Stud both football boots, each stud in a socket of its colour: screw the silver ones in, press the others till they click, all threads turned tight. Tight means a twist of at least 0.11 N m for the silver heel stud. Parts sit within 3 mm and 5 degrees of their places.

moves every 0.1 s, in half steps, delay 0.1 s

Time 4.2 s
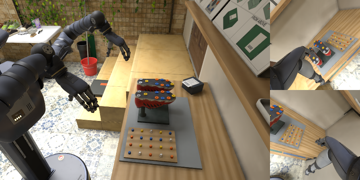C538 R449614376500600500593500464096t515488623i521606624m504606625r487607622l472604602e401582309 L475613470500600500407500536096t515512623i521394624m504394625r487393622l472396602e397599525

hold
B505500498
B518500492
B533500484
B545499477
R514506491 L514506491 B550499474
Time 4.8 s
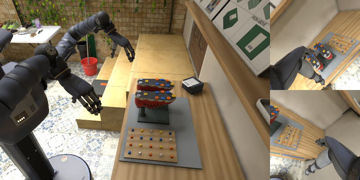C538 R456614370501600500592499462096t515488623i521606624m504606625r487607622l472604602e406582305 L485612463501600500408501538096t515512623i521394624m504394625r487393622l472396602e406599521

B548499477
B540499482
L489494506 B525500488
hold
hold
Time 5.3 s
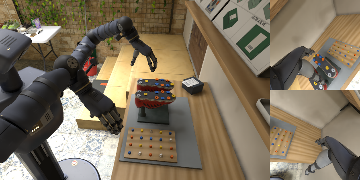C538 R475615352499600500589501455096t515488623i521606624m504606625r487607622l472604602e419582291 L510613443499600500411499545096t515512623i521394624m504394625r487393622l472396602e436598507

B500500500
Lm500503500
Li498500500m500520498r500513502l500503502
Li496500500m500547483r501546492l502524507
Li495500500m502555459r502560468l506556494
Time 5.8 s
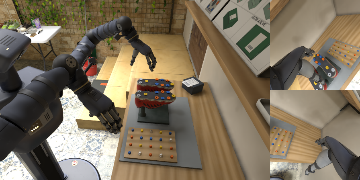C538 R474614352500600500589500455096t515488623i521606624m504606625r487607622l472604602e419582291 L510613444500600500411500545096t515512623i520394624m504409624r488403623l472398604e436599507

Lm502537455r502547450l507559464
Li498500500m502513469r502519457l504535454
Ll501507469
Ll500499487
Lr500499497
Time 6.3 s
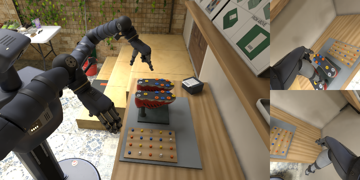C538 R474614353500600500589500455096t515488623i521606624m504606625r487607622l472604602e419582291 L509613444500600500411500545072t515512623i515395624m506456575r490460569l478461564e436599506

R497496500 L497496500r500500498
R497488500e500490500 L497488500e500488500
R500478500e500478500 L500478500e500476500
R501468499e500468500 L501468499e500468500
R500460500e500462500 L500460500e501462499
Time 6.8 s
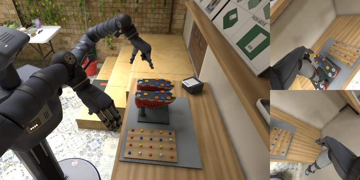C538 R474611353500600500589500455096t515488623i521606624m504606625r487607622l472604602e419579291 L509609444500600500411500545072t515512623i515394624m506456575r490460566l478461560e436596506

R500452500e499456501 L500452500e501454499
R500450500e499454501 L500450500e500452497
R499456499e500458500 L499456499e500456500
R499458499e500458500 L499458499e500458500
R500458500e500458500 L500458500e500458500
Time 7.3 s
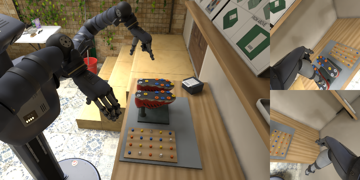C538 R474598353500600500589500455096t515488623i521606624m504606625r487607622l472604602e419568292 L509597444500600500411500545072t515512623i515394624m506456575r490460566l478461560e436584506

R500458500e500458500 L500458500e500458500
R500458500e500458500 L500458500e500458500
R500460500e500460500 L500460500e500460500
R500464500e500462500 L499462499e501462501
R499462499e500460500 L499460499e500462500
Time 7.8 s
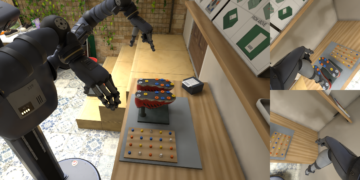C538 R474586353500600500589500455096t515488623i521606624m504606625r487607622l472604602e419556292 L509585444500600500411500545072t515512623i515394624m506456575r490460566l478461560e436572506

R499460499e500460500 L500460500e500462500
R500458500e500460500 L500460500e500460500
R500460500e500460500 L500460500e500460500
R500460500e500460500 L500460500e500460500
R499460499e500460500 L500460500e500460500
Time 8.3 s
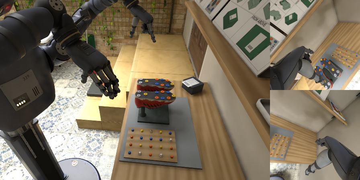C538 R474575353500600500589500455096t515488623i521606624m504606625r487607622l472604602e419545292 L509574444500600500411500545072t515512623i515394624m506456575r490460566l478461560e436561506

R500460500e500460500 L499460499e500460500
R500460500e500460500 L499460499e500460500
R499460501e500460500 L500460500e500460500
R497460500e500460500 L500460500e500460500
R499462499e501462499 L500462500e501462501
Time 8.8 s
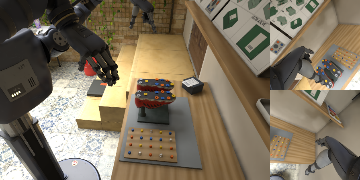C538 R474564353500600500589500455096t515488623i521606624m504606625r487607622l472604602e419534292 L509563444500600500411500545072t515512623i515394624m506456575r490460566l478461560e436550506

R501470499e503464497 L500468500e501466501
R500480500e503472497 L499478499e500476503
R500490500 L499490499
hold
hold
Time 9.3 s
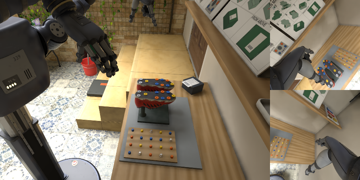C538 R474559353500600500589500455096t515488623i521606624m504606625r487607622l472604602e419526291 L509557444500600500411500545072t515512623i515394624m506456575r490460566l478461560e436543507

hold
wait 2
L501500501
L507504501500498500500
L514512503497496500500e513516501
L523518502496496501500e521526501
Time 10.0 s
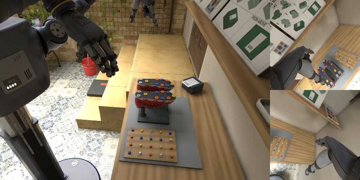C538 R474559353500600500589500455096t515488623i521606624m504606625r487607622l472604602e419526291 L510558444500600500410500544072t515512623i515394624m506456575r490460566l478461560e437543506

L530524504494494500500e528536500
L535532504494490500500e527542501
L540538502494490500500e534548497
R499498499 L545546499493488502500e539556494
L549554495492486500500e542566491
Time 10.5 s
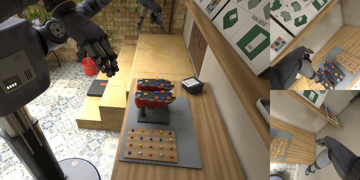C538 R474559353500600500589500455096t515488623i521606624m504606625r487607622l472604602e419526291 L519567445499600494407502537072t515512623i515394624m506456575r490460566l478461560e444553506

L554562491492486500500e542570485
L555570486492484503500e543576478
L555578481492482503500e543584472
L555582472492482503500e542588465
L552588464490482504500e543588455
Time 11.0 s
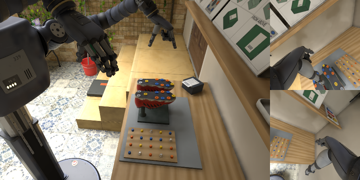C538 R474558353500600500589500455096t515488623i521606624m504606625r487607622l472604602e419526291 L534586440498599485403502522072t515512623i515394624m506456575r490460566l478461560e456573501

L547592454490482504500e539590448
L542598446492480506500e534592439
L537598436493480504500e529592430
L530598426493480504500e524590423
L521596418494482506500e518586418
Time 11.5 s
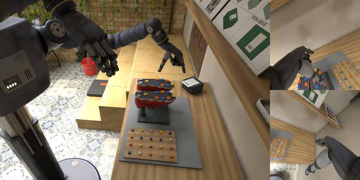C538 R474558353500600500589500455096t515488623i521606624m504606625r487607622l472604602e419526291 L546612425496597476400497505072t515512623i515394624m506456575r490460566l478461560e466598485

L514586419499482504500e514578411
L513570426506482503500e511568405
L507556432513482501500e510558398
L502544432516482501500e505550397
L496536432514482500500e503542397
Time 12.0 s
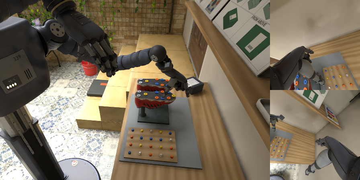C538 R474558353500600500589500455096t515488623i521606624m504606625r487607622l472604602e419526291 L549632405497598479401494487072t515512623i515394624m506456575r490460566l478461560e470619460

L490528432514484500500e497534400
L485520432514484500500e494526403
L480510434513486501500e493518407
L478504437511486500500e489512414
L476500441510488498500e487508421
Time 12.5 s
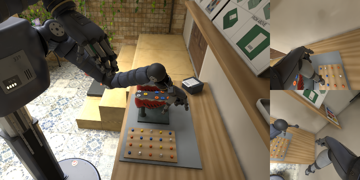C538 R474558353500600500589500455096t515488623i521606624m504606625r487607622l472604602e419526291 L546638387498600491404495472072t515512623i515394624m506456575r490460566l478461560e468627433

L475496445510490498500e486504428
L475494454508490500500e486502437
L478492459507492498500e486498448
L481492468506494500500e488498458
L484494476503494500500e491498466
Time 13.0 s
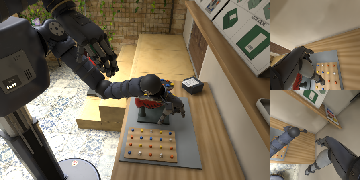C538 R474558353500600500589500455096t515488623i521606624m504606625r487607622l472604602e419526291 L539637374500600498407499463072t515512623i515394624m506456575r490460566l478461560e464628414

L488496483503496500500e494500477
L493496490e497498486
hold
L500500500
hold
hold
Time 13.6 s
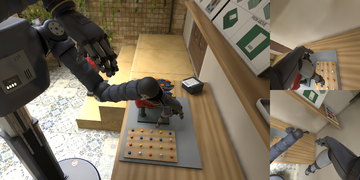C538 R474558353500600500589500455096t515488623i521606624m504606625r487607622l472604602e419526291 L537636371500600500408500461072t515512623i515394624m506456575r490460566l478461560e463628409

L500510500t500497501i500503501
L499524499t500489502i500511502
L499536499t500489501i500511501
L500542500t500488500i500513500
L499546501t500491500i500511500
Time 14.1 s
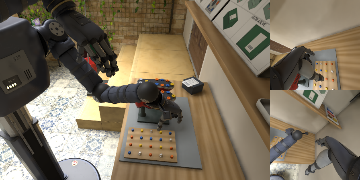C538 R474558353500600500589500455096t515488623i521606624m504606625r487607622l472604602e419526291 L537642371500600500408500461055t515501625i515406625m506456575r490460566l478461560e461630409

L499546501t500489500i500512500
L500544500t500488500i500512500
L500544500t500490500i500512500
L500544500t500490500i500511500e496508518
L500546500t500491500i500505500e506504528
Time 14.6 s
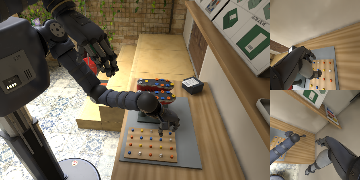C538 R474558353500600500589500455096t515488623i521606624m504606625r487607622l472604602e419526291 L537655371500600500408500461029t515485625i515426626m506456575r490460566l478461560e457633411

L501546501t500495500e508502530
L500544500t501487497i502517496m500500498r500500499l500499498e508502527
L499544499t500498500i500502500m500500499r500499500l500500499e507500524
L500544500t501486497i501513497r500500499e509498522
L500544500t499503501i498493502m500500501r500500501e507496521
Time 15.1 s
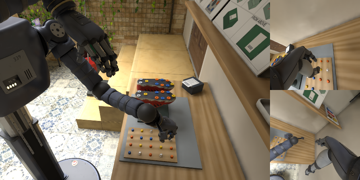C538 R474558353500600500589500455096t515488623i521606624m504606625r487607622l472604602e419526291 L537667371500600500408500461012t516473624i516436624m506456573r490460566l478461559e459634419

L499544501500498500500i499494501e507496518
L500544500e502500510
L500544500
L499546499
L499546499
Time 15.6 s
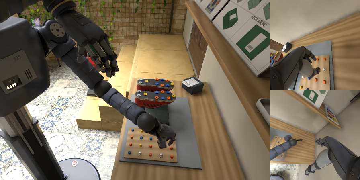C538 R474558353500600500589500455096t515488623i521606624m504606625r487607622l472604602e419526291 L537680371500600500408500460016t515475624i515432625m506456574r490460567l478461559e460634422

L500544500
L500544500
L500542500
L499534501
L499520501
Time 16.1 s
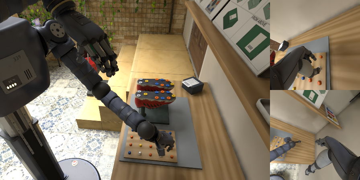C538 R474558353500600500589500455096t515488623i521606624m504606625r487607622l472604602e419526291 L537692371500600500408500460017t515475624i515432625m506456574r490460567l478461559e458635419

hold
hold
hold
hold
L493516510
L486534520499500499500
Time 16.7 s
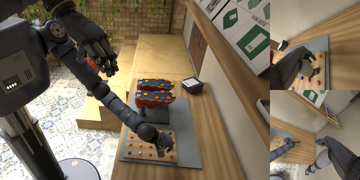C538 R474558353500600500589500455096t515488623i521606624m504606625r487607622l472604602e419526291 L537694371500600500408500460017t515475624i515432625m506456574r490460567l478461559e458635419

L490536516
L496526504
R500500500 L499518499
L500514500
L500510500
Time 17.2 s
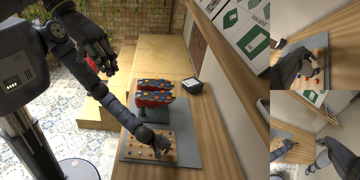C538 R474558353500600500589500455096t515488623i521606624m504606625r487607622l472604602e419526291 L535701374500600499408500460017t515475624i515432625m506456574r490460567l478461559e456637421

L500508500
L500506500
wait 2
Lt501500500
Lt501495500i500503500
L499502501t501494500i500504500
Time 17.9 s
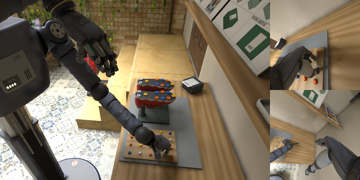C538 R474558353500600500589500455096t515488623i521606624m504606625r487607622l472604602e419526291 L535702373501600499408500460017t514476624i515432625m506456574r490460567l478461559e456636420

L497502500i500505500
Lt500495500i500505500
Lt500496500i500505500
L499502501t500496500i500505500
Lt500495500i500506500
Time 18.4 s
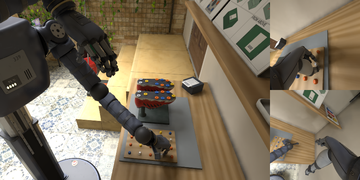C538 R474558353500600500589500455096t515488623i521606624m504606625r487607622l472604602e419526291 L535702373501600499408500460008t515469625i515437626m506456574r490460567l478461559e455637420

L499502501t500497500i501506500
Lt501496498i501505498r500500499
Lt501492497i501508497m500500497r500500497l501499498
Li501507497
Lt500491498i501508498m500500497r500500497l501499497
